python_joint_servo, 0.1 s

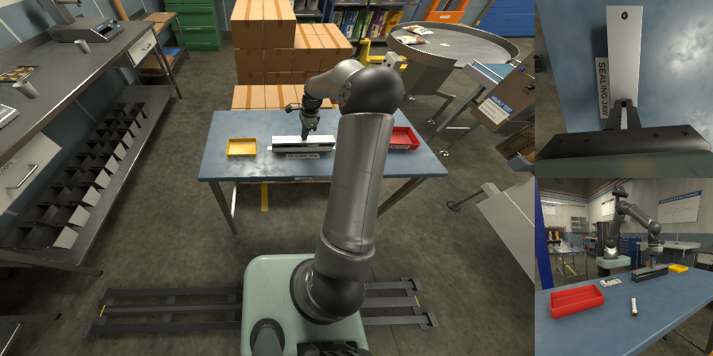R joints 10 38 10 84 -7 58 86, 630 -35 78, 0 0 -100, 100 9 0, 9. Torso joints 492. Base. Camera 5 148 633, 58 -1 -81, -2 -100 0
arm.servo_j([0.176, 0.670, 0.174, 1.459, -0.123, 1.019, 1.502])
arm.gripper.move(0.009)
torso.move(0.492)
base.move(0.000, 0.000, 0.000)

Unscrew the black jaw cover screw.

arm.servo_j([0.268, 0.684, 0.312, 1.457, -0.223, 1.034, 1.081])
arm.gripper.move(0.000)
